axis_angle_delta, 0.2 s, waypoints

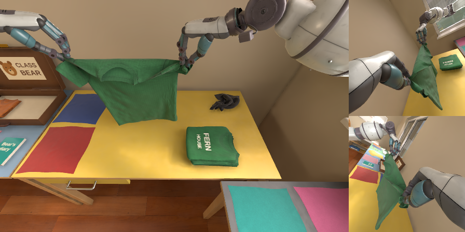R 693 -39 1173, 17 31 -93, 44 83 36, 0, tips 19 48 154, 29 65 155, 6 65 154. L 691 386 1193, 19 -33 -92, -44 81 -38, 0, tips 22 -53 153, 29 -72 154, 6 -67 154. Base. Head 0 48. Camera 203 0 1423, 67 0 -74, 0 -100 0

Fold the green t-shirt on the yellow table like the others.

right position: -5.0 0.0 -1.0; rotation: -0.90 0.43 -0.01 2.3; thumb: 0.7 3.6 -1.7; index: 0.0 -2.5 -1.2; middle: 0.1 -1.1 -0.5
left position: -5.0 0.0 1.0; rotation: -0.90 -0.38 -0.20 2.2; gripper: 0.0; thumb: 0.4 -3.2 -1.5; index: -0.1 2.1 -0.9; middle: 0.0 1.1 -0.5
base: 0.0 0.0 0.0
head: 0.1 0.0
